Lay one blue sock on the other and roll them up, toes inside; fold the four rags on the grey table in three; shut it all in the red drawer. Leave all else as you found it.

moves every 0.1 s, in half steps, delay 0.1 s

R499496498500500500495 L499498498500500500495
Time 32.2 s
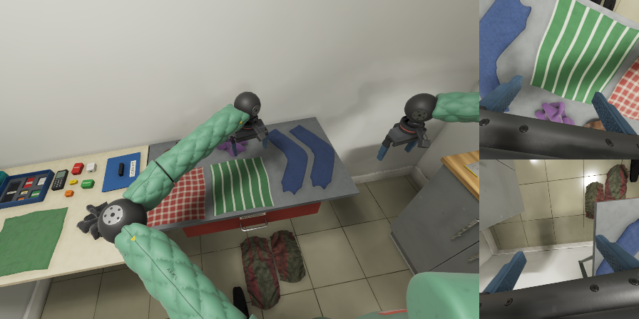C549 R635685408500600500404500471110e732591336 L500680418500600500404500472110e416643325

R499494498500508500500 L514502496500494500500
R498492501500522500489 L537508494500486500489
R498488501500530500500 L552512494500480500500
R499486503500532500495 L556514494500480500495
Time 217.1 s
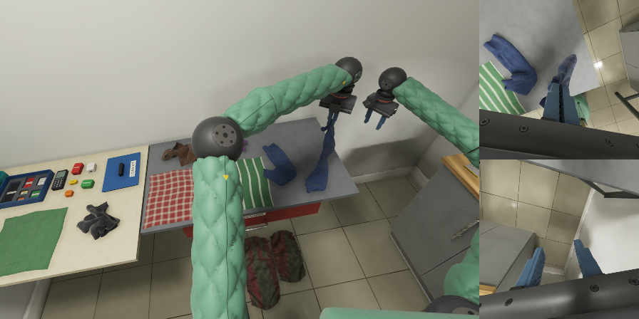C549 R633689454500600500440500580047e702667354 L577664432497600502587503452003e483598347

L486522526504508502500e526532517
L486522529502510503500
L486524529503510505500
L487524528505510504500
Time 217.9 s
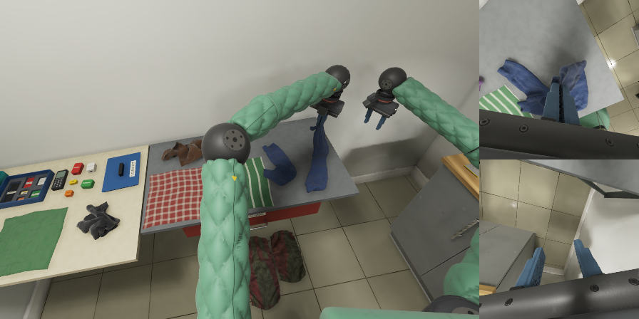C549 R633689454500600500440500580047e702667354 L572676445493600506580510440003e486607351

L484522527504510502500
L486524526504510502500
L486524529503508505500
L487524528503508505500
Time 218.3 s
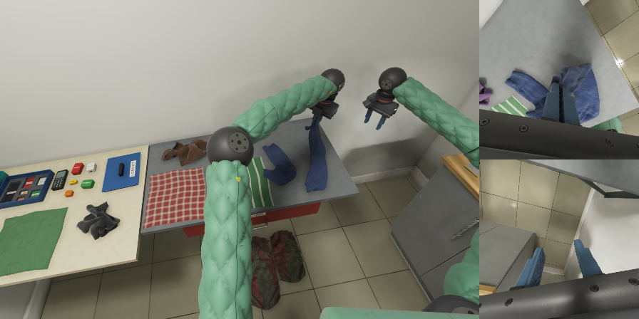C549 R633689454500600500440500580047e702667354 L569682452490599509575513435003e488612353

L487522528505510504500
L486522526504510502500
L492512513
L497500502501502502500
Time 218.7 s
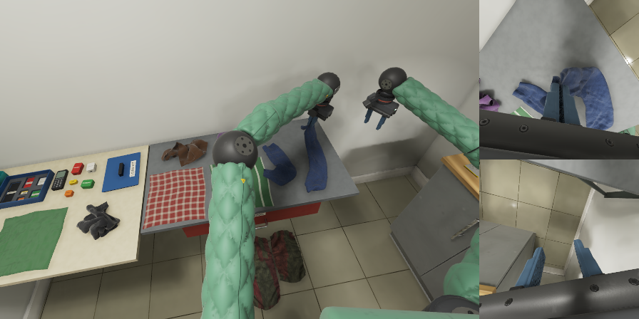C549 R633689454500600500440500580047e702667354 L567688459488599512570517430003e490617355

hold
hold
hold
L498498497
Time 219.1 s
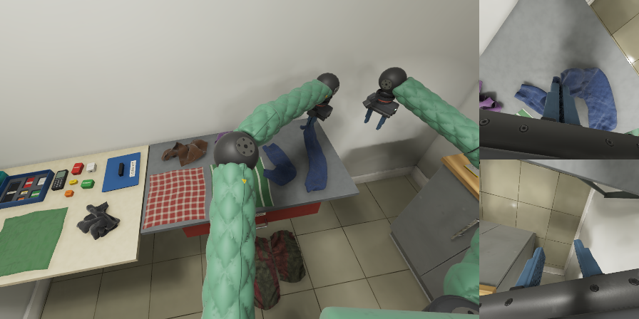C549 R633689454500600500440500580047e702667354 L567688459488598512569518430003e491617355

L496500501
L490508507503502501500
L487516513505504504500
L487520516505504504500
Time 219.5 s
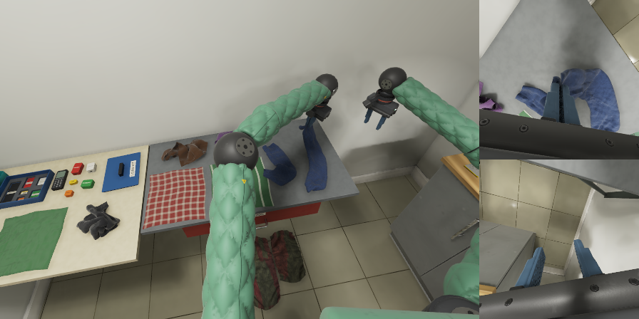C549 R633689454500600500440500580047e702667354 L565690461487598514568519429003e491618356

L489520517505502504500
L488518518505502504500
L487518516505504504500
L484518516505504504500
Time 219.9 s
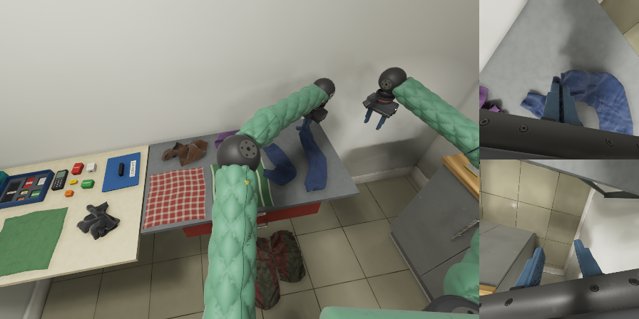C549 R633689454500600500440500580047e702667354 L563695465484597517566523429003e492622357

L485518517505504504500
L487518516505504504500
L487518516505504504500
L485518517505504504500
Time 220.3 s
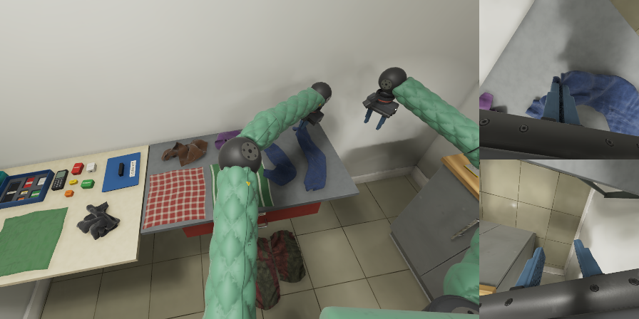C549 R633689454500600500440500580047e702667354 L560700469482596521563527427003e493625358

L487518516505504504500
L487518516505504504500
L487518516505504504500
L487520516505502504500e521558513
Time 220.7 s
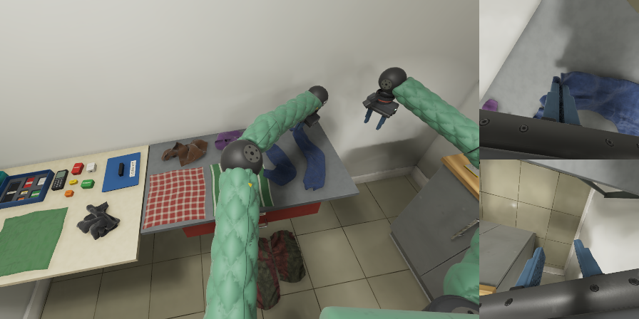C549 R633689454500600500440500580047e702667354 L557705474480595524560531427003e494628359

L487520516505502504500e517560511
L486522514504504502500e521552510
L486520514
L487522513503502501500
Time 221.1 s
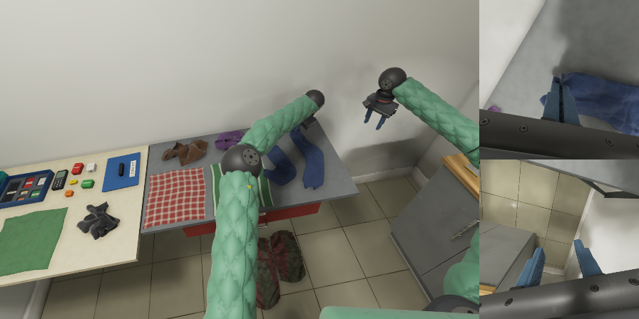C549 R633689454500600500440500580047e702667354 L555710478479594527558535426003e493634360

L486522512504502502500
L484522513504502502500
L487520513503502501500
L487524513503504501500
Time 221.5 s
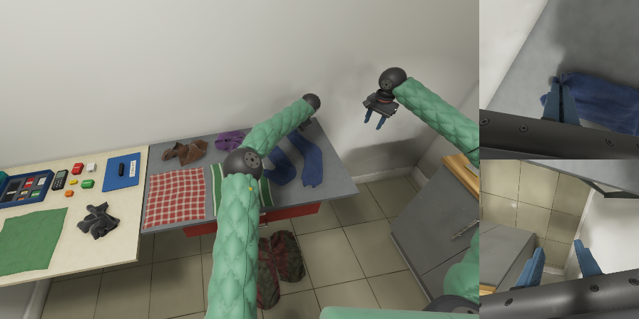C549 R633689454500600500440500580047e702667354 L552716482478593529557537426003e494638361

L488520511
L491508504
L496498498501500502500
L498496497
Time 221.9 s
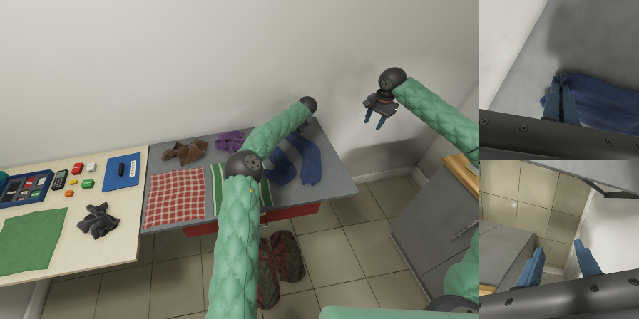C549 R633689454500600500440500580047e702667354 L550720484478593530555537426003e494642362

hold
L498496497500500500512
hold
L498494497500500500523
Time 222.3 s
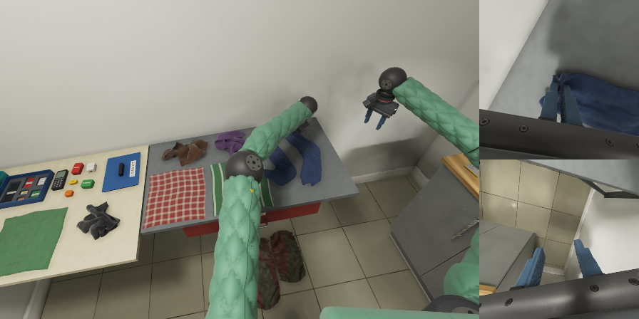C549 R633689454500600500440500580047e702667354 L550720484477593530555538426015e495642362

L497492499
L497490499500500500503
L494480492498502497500
L489466483494502494503
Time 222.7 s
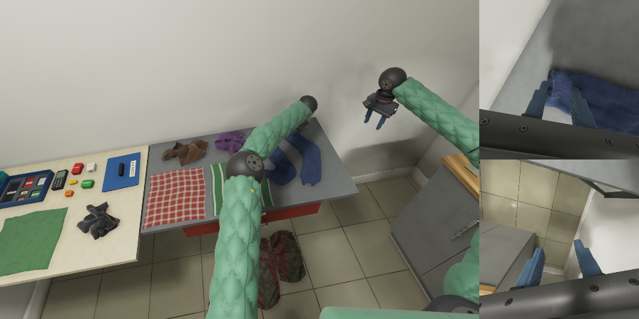C549 R633689454500600500440500580047e702667354 L550719484478593530555537425033e495642362

L485456481491502494500
L490456478491504494504
L488456479491504494500
L489460481491504494500
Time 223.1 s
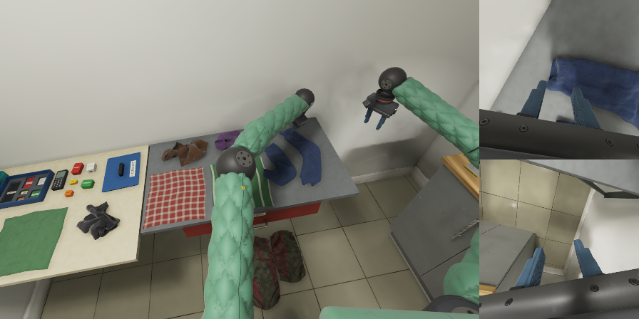C549 R633689454500600500440500580047e702667354 L548710481483595524555530422040e489637361

L491472487495502496500
L494486492
hold
hold
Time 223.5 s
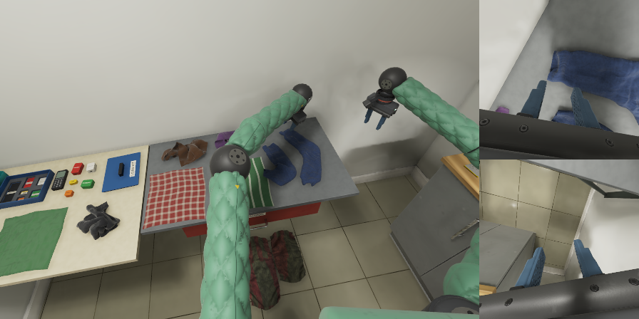C549 R633689454500600500440500580047e702667354 L547706479485597522554526420040e485634360

L480492470492504496500
L461488445487508492503
L445484436486508490500
L448484433484508491505
